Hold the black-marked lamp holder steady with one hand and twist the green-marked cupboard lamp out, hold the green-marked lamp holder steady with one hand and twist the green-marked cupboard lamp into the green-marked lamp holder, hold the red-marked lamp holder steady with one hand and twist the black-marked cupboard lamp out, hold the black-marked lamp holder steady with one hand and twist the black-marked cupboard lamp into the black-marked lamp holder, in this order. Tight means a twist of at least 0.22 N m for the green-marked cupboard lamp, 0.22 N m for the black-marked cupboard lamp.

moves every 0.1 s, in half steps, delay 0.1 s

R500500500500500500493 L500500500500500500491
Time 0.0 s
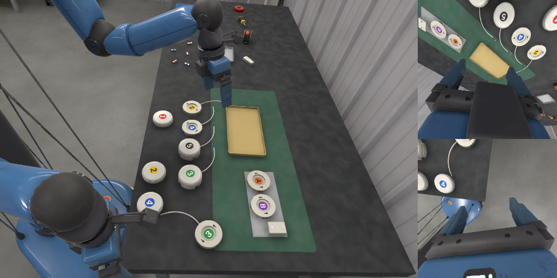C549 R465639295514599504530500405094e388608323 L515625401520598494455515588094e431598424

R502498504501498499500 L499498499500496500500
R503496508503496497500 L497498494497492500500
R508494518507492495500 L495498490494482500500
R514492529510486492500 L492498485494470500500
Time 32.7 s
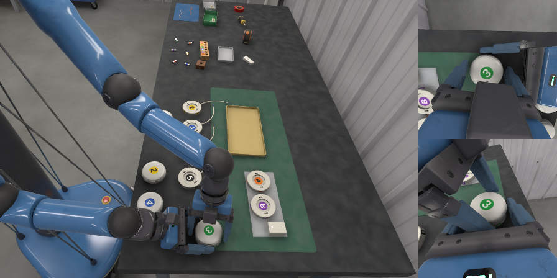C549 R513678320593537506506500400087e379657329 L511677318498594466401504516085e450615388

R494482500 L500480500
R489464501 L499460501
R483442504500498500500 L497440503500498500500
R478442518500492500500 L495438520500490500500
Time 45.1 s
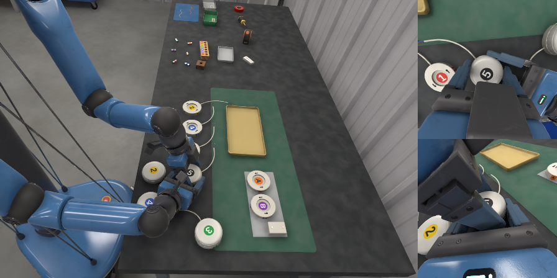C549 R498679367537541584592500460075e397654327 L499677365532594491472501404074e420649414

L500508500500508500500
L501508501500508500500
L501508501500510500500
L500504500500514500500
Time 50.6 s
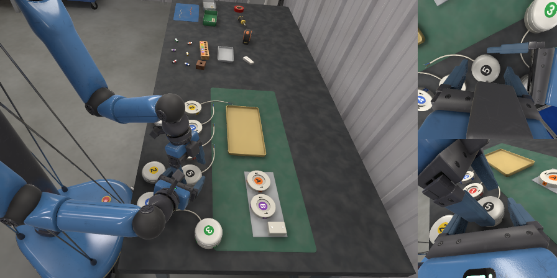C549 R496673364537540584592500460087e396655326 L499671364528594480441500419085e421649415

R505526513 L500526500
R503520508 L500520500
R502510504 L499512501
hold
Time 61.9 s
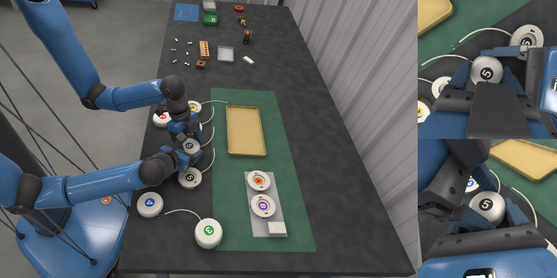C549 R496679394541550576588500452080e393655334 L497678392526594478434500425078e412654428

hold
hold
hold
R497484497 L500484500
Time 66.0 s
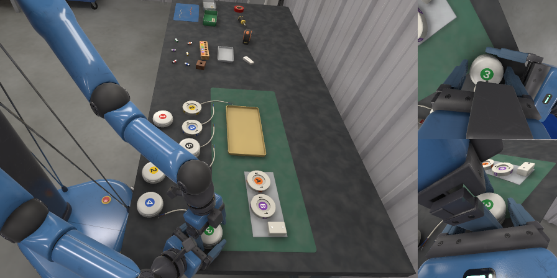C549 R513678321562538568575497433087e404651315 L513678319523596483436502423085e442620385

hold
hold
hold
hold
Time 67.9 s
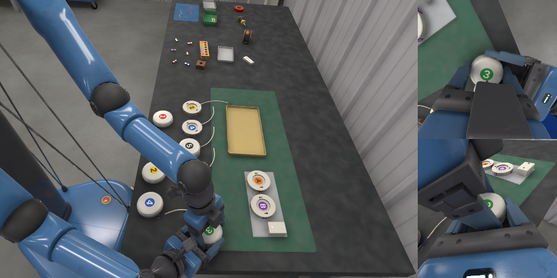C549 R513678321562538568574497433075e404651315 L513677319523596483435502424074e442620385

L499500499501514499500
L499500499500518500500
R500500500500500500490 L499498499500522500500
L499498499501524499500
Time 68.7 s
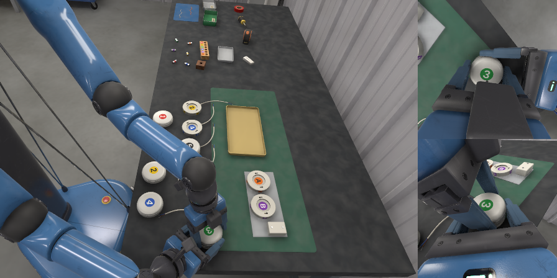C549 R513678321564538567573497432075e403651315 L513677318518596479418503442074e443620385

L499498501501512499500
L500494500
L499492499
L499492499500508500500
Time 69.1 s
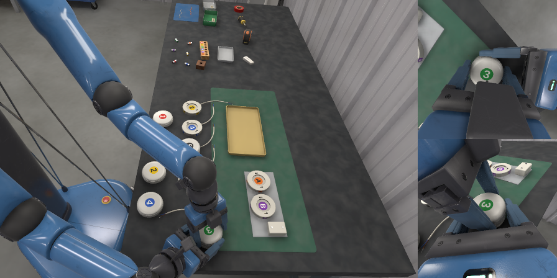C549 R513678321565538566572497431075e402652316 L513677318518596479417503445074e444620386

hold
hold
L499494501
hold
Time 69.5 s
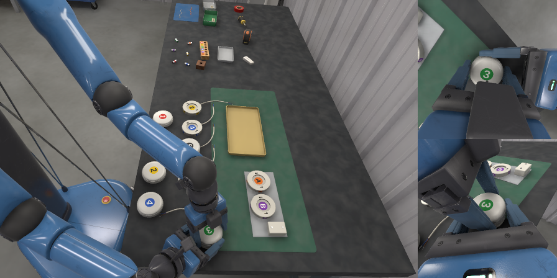C549 R513678321565538566572497431075e402652316 L513677318518596478417503445074e444619385

L499496501
L499498501
R497504500499492501512 L499500501500508500511
hold
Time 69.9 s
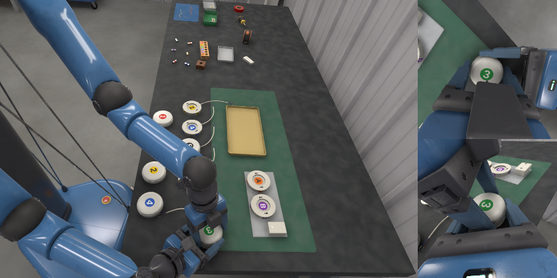C549 R513678321565538566572497431075e402652316 L513677318518596478417503445074e444620386

L499498501
hold
hold
hold
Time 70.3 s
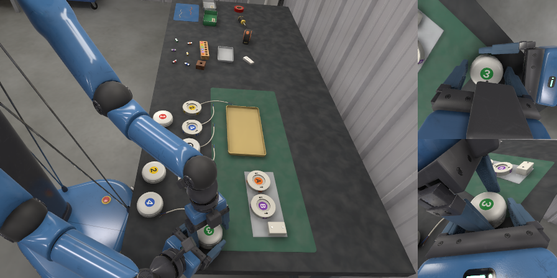C549 R513679321563538567574497433087e403651315 L513677318518596478415503447085e444620386

hold
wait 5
L499500499
hold
hold
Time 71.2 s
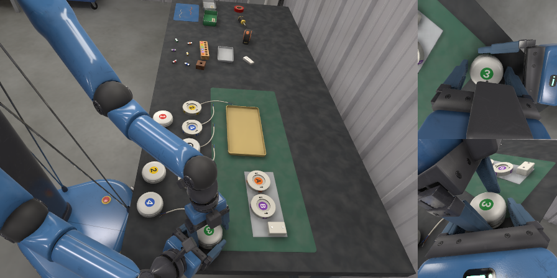C549 R513679321562538568574497433087e403651315 L512677318517596478415503448085e444620386

hold
R497484497 L499484501
R494466495 L500466503
R488446495 L499444507
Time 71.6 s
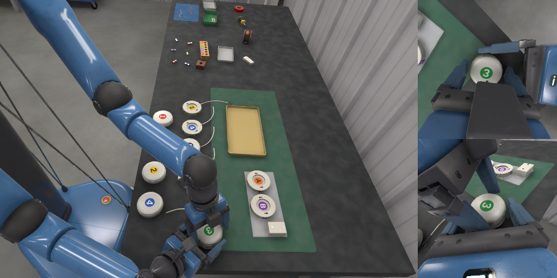C549 R512676321562538568574497433087e403651315 L512675318517596478415503448085e443620386

R483436504500496500500 L495430517500496500500
R479454541499490501500 L488450552500490500500
R477484579497486503500 L481484586499486499500
R478500599497484503500 L478504604497482500500
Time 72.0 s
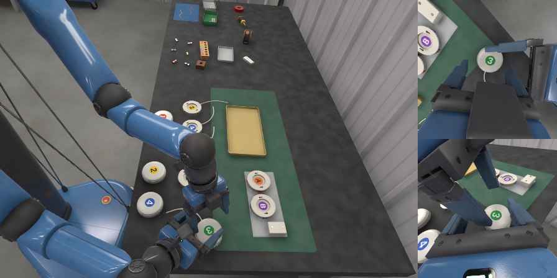C549 R508666326559540570577497437087e402652316 L511664326519596478417504444085e442624389

R478504604497482503500 L478508610497482500500
R476506603496482504500 L480510609497482500500
R478506602496482504500 L478510607497480500500
R478506599496482502500 L478510604497480500500
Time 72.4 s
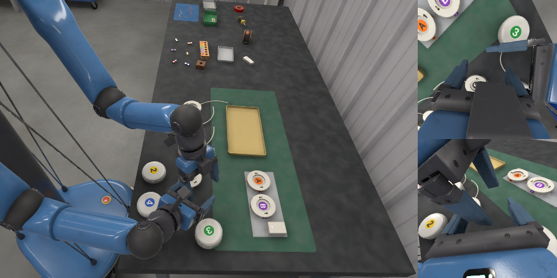C549 R503667349548543576585498447087e398654323 L506665350523595478426502433085e434639403

R476506600497482503500 L478510607499482499500
R476506603496484504500 L478510607500482500500
R478506602494484503500 L478510607499482501500
R479506597497484503500 L479510603497482500500
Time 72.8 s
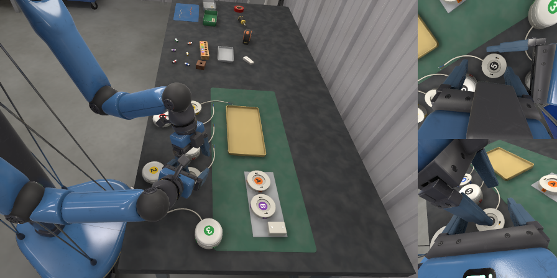C549 R498669372537547580591499459087e398654328 L501667373526594480436501423085e424648416

R480504587497484503500 L480508593499484499500
R483502566497488503500 L485506570500488500500
R489502542499492501500 L491504546500492500500
R497502519 L497504521500494500500
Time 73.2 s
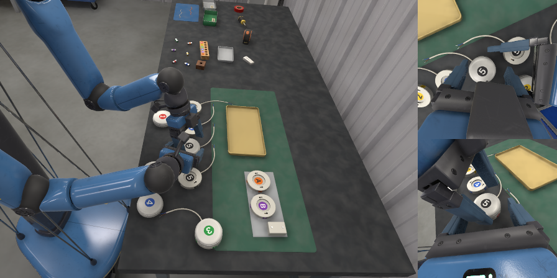C549 R494670389528550582595500468087e399654332 L497668391529594481445500417085e416653426

R499500504 L499502504
L500500500
hold
hold
hold
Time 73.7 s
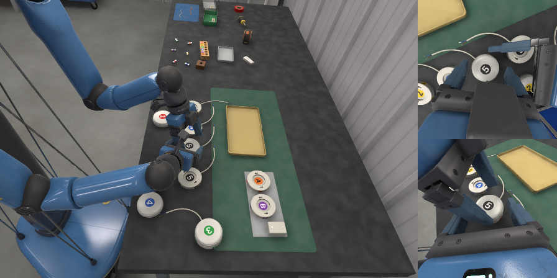C549 R494670390527550583595500469087e400653333 L497669392529594482446500416085e415653427

hold
R503512506 L500512500
R506524514 L500524500
R506530517 L500530500500502500500
R506530517 L501530501
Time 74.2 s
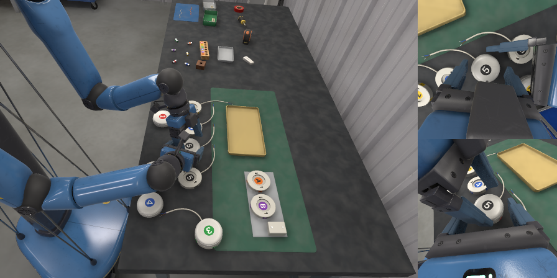C549 R495673391527550583595500469087e400653333 L497671392529594482446500416085e414654427

R503526514 L501526501
R502520510499500501500 L500520500
R500512503 L499510499
R500504500
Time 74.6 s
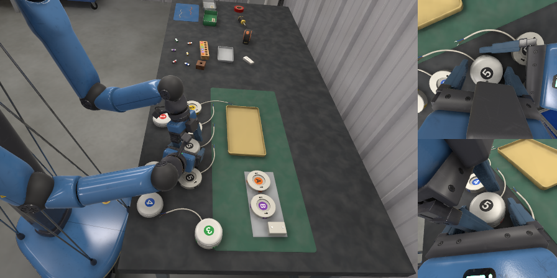C549 R496679395526550582595500469087e401653334 L497677392529594481446500416085e412654428

hold
R499500501500500500486 L500500500500500500482
hold
hold
hold
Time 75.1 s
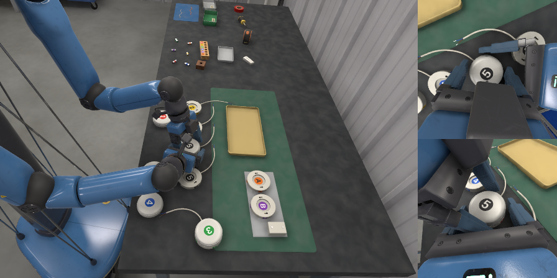C549 R496679395526550582595500470083e401653334 L497678392529594481446500416085e411655428

hold
hold
R500500500500500500497
R500500500500500500497
L500500500500500500490
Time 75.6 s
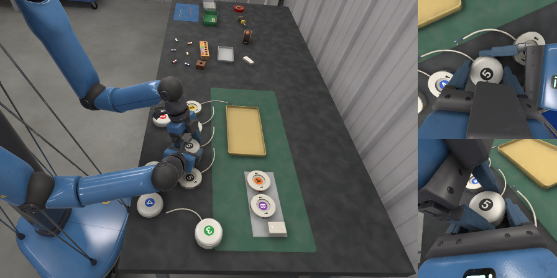C549 R496679395526550582595500470075e401653334 L497678392529594481446500416074e411655428

hold
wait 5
L500500500500496500500
L500500500500490500500
L500500500500484500500
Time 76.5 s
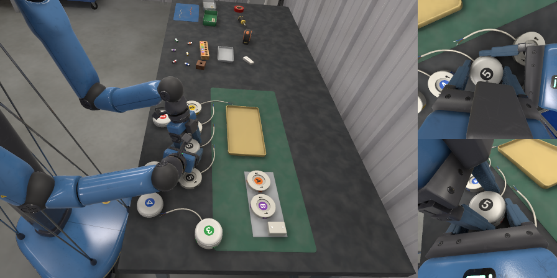C549 R496679395526550582595500470075e401653334 L497678392529594482446500416074e411655428

L500500500500482500500
L500500500500480500500
L499500501500480500500
L499500501500480500500
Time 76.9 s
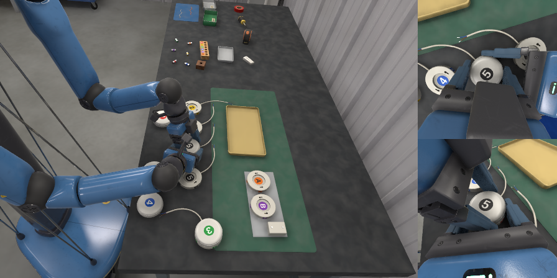C549 R496679395526550583595500470075e401653334 L497678393531594486459500409074e411655428

L501500501500480500500
R503500500 L500498500500486500500
L500496500500492500500
L500490500
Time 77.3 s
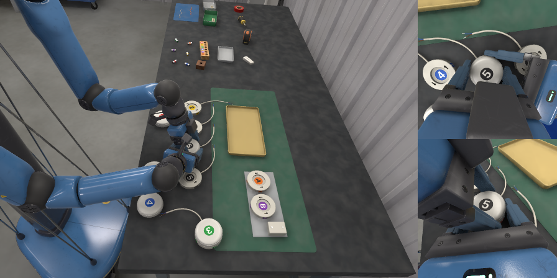C549 R496679395526550583595500470075e402653334 L498678393533594490469500405074e411655427

L497486500500500500500
L497490500500502500500
hold
hold
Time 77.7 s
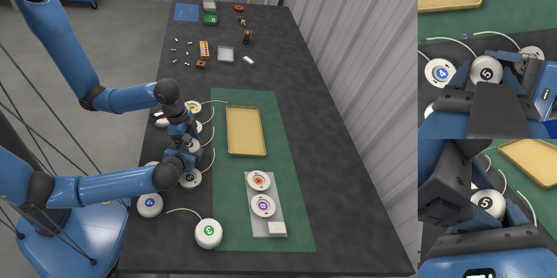C549 R496679395526550583595500470075e401653334 L498676393533594490470500405074e411654427

R500500500500500500512
hold
hold
hold
L500498500
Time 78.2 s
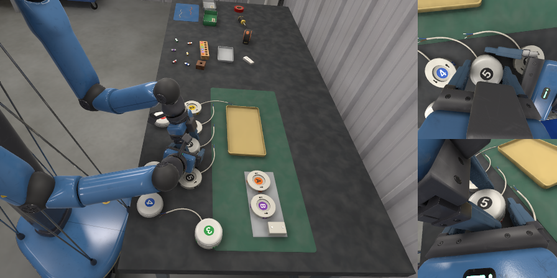C549 R496679395526550583595501470087e401653334 L497676393533594490470500405074e411654427

hold
R499498499 L500496500
R498486496 L500488500
R498472487 L500476497
R496460469501500499500 L501462484
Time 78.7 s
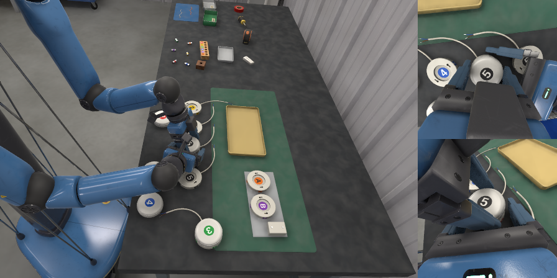C549 R496677394526550583595500470087e401653334 L497674393533594490470500405074e412654427

R495456449504502498500 L501456469500496500500
R498474425507504498500 L503470440500492500500
R503496408508504497500 L506490413500490500500
R504506404510504495500 L505502405500490500500
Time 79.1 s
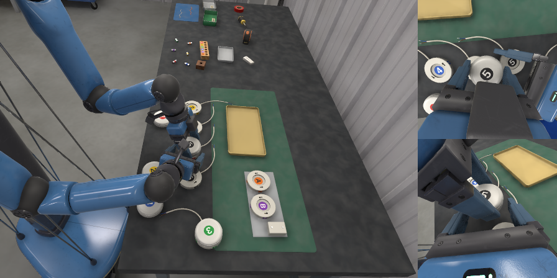C549 R495671381528547584595500468087e399654331 L498667383533594491474500404074e417652422

R503508411508504497500 L504502412500492500500
R503506435507504498500 L503500438499494499500
R502504462 L501500463
R501502484 L499500483
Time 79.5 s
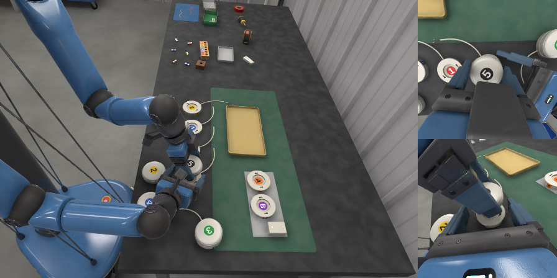C549 R496672363532541586594500465087e398654326 L499668366534594493480500402074e421649413

R500500497500500500500
hold
hold
hold
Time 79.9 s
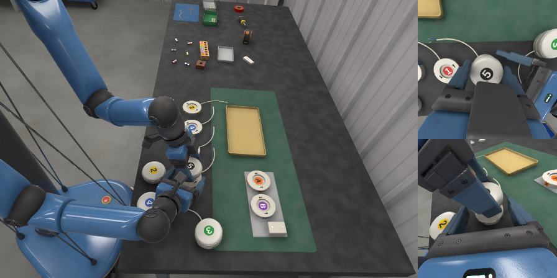C549 R496672362532541586594500465087e399654325 L499668365534594493479500402074e422648412

hold
hold
R500506508 L501508501500496500500
R505516515 L501520501500494500500
R507522520 L500526500500494500500
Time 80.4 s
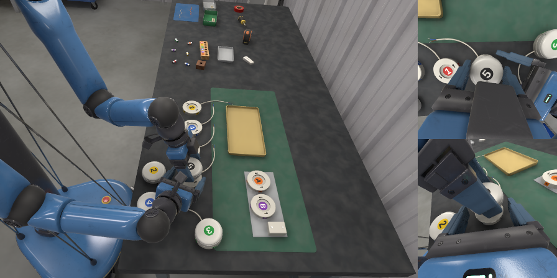C549 R496673363532541586594500465087e399654325 L499668365534594493481500402074e422648412

R506524517 L500528500500494500500
R505522513 L499524501
R503516508 L499518501
R500508506 L500508500
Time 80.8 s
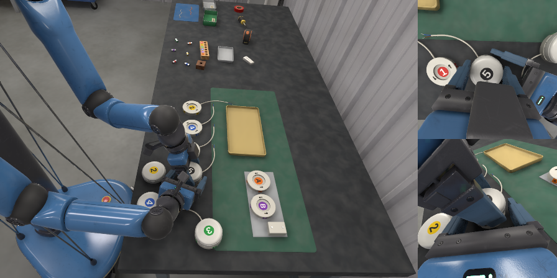C549 R498678367532541586594500465087e399654326 L499674365534594495484500401074e420649413

hold
hold
R500500500500500500486
hold
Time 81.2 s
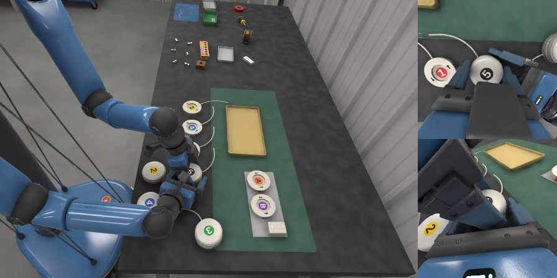C549 R498679367532541586594500465087e399654326 L499675365534594495484500401074e420649413

R500498500
hold
R500498500500500500496
hold
